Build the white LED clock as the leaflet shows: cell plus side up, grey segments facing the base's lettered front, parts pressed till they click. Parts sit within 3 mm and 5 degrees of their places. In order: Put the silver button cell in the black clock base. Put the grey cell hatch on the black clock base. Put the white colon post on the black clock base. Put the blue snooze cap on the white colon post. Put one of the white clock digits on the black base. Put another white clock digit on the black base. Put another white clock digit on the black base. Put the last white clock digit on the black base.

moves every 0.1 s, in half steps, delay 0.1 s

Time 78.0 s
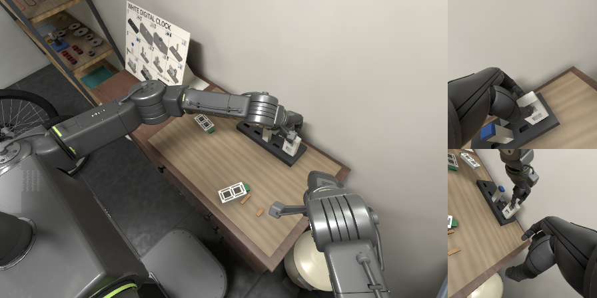C558 R534621292500600500533500594038t512505605i513574606m505536562r492534556l482533550e526586195 L538641345517597486430502429007t513474604i513447605m505463553r491465547l482466543e440604354

L498506500
L498508500
L496506500
hold
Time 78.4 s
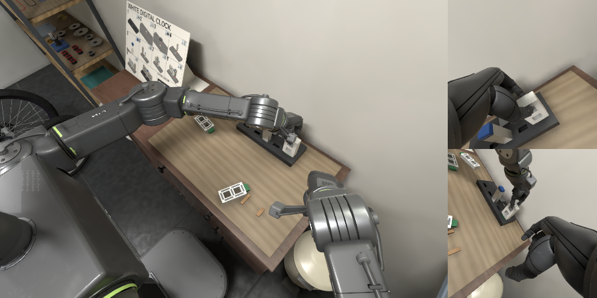C558 R534621292500600500533500594038t512505605i513574606m505536562r492534556l482533550e526586195 L539643345517597486430502429007t513474604i513447605m505463553r491465547l482466543e440604354

hold
hold
L498502500t503480493i504520492r500499500l500499500
L498512500t504476490i505524489
L496520500t504476490i504525489
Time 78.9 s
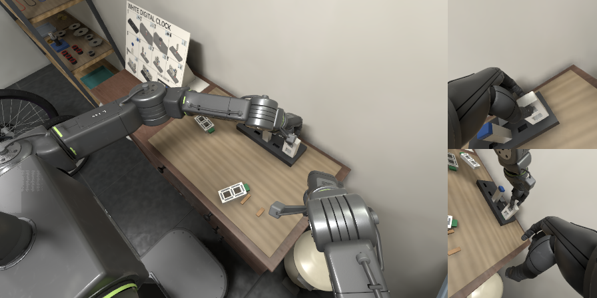C558 R534621292500600500533500594038t512505605i513574606m505536562r492534556l482533550e526586195 L538643345517597486430502429006t513474604i514447605m505463553r491465547l482465543e440605354

L496524500t503476490i503525488
L496524500i505525489r500499499
L496524500
L498524500
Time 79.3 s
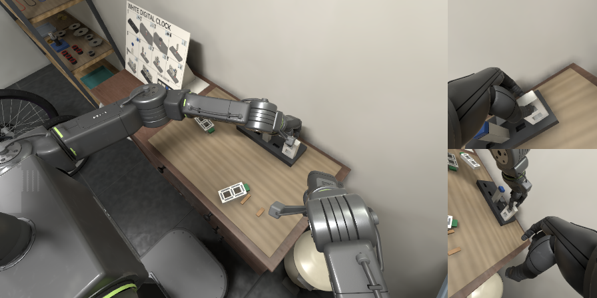C558 R534621292500600500533500594038t512505605i513574606m505536562r492534556l482533550e526586195 L538646345518597486430503429006t514473604i513447605m505463553r491464547l482465543e440606354

hold
hold
hold
hold
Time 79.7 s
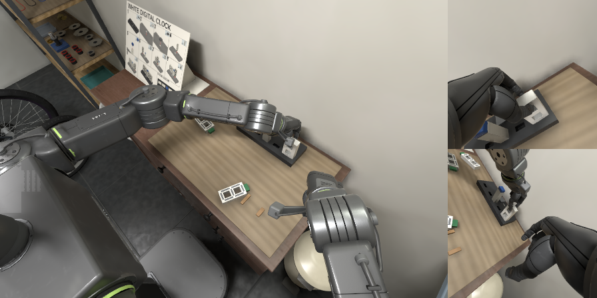C558 R534621292500600500533500594038t512505605i513574606m505536562r492534556l482533550e527586195 L538646345518597486430503429006t515473604i513447605m505463553r491464547l482465543e440607353

hold
Rt500504500i499497500 L498516500t500487496i502513496
Rt500510500i499491500 L498512500t499500500i500501500
Rt500511500i500490500 L498508500t500501500i500499500
R496498504502500502500t501500500i500498500 L500498500t500502500i500499500
R479490515513494507500t501506499i501495499r500500499 L496482498t501503500i500496500
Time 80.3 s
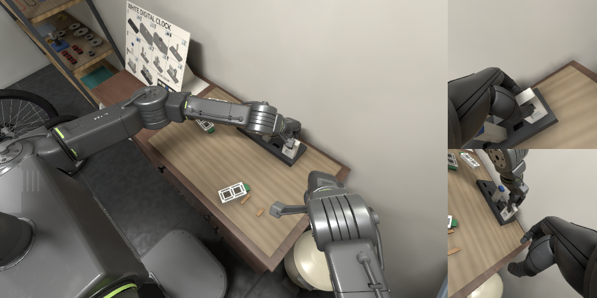C558 R535621292500600500533500594024t512514605i512565606m505536562r492534556l482533550e527586195 L539648346517597486430502429007t514474604i513447605m505463553r491464547l482465543e440608353

R460482533523486512500t500500499r500501500 L494474498t501503500i500496500
R443476552535478520500t500504500i500496500r500501500 L492454503t500509500i500491500m500500503r500501503l500501502
R432472567546474525500t500503500i500495500 L487438511500498500500t499514500i500487500m500500505l500501503
R427470575552470529500t500501500i499500500r500499500 L464436534500494500500t498517500i500483500m500500506r500502506l501502504e474452536
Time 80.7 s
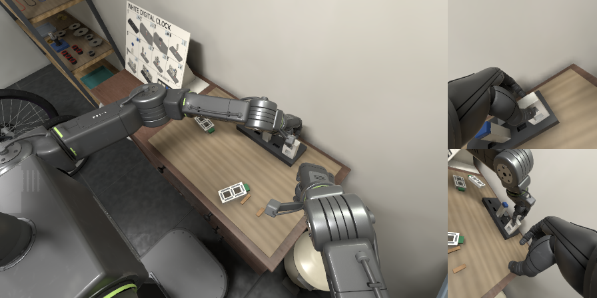C558 R528618298491599513526489596021t513516604i513562605m505536562r492534556l482533550e527587195 L538643346518597486430502429017t515481604i513440605m505463554r491464548l481465544e440606354

R423470577554468530500i500501500r500499500 L438446560500488500500i500488500m500500505r500500503l500501502e450442557
R423470577552468531500 L415466584498484500500t499507500m500500504r500499503l500500501e429444571
R425472575550472529500 L406482592498482502500m500501503r500500502l500500501
R434476567544476525500 L404502595498482502500r500500502
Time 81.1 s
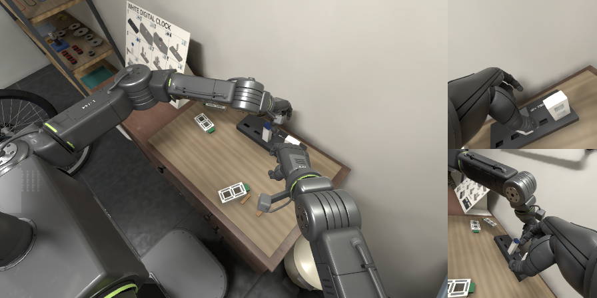C558 R514613312470588538512464593020t513516604i513562605m505536562r492533556l482533550e529589199 L528635356519597487435503424038t513495604i513426605m505463561r492465553l481466547e432598362

R447482552537480520500 L406516592498480502500m500500501l500500501
R468488532525488514500 L406528592500480504500r500501501l500500501
R483494515 L406532592500482504500l500500501e416512540
L406534590498482502500e418512534
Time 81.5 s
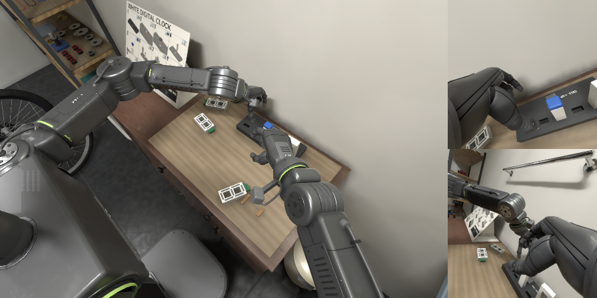C558 R506610321456575550507448585020t513516604i513562605m505536562r492533556l482533550e531593205 L512637372519597489444502417039t513496604i513425605m505463562r492465555l481466548e417598372

L406532590498482502500r500501501l501500501e414508530
L406532590498482502500r500500501
L408536590500482502500
L412540588500482502500l500501501
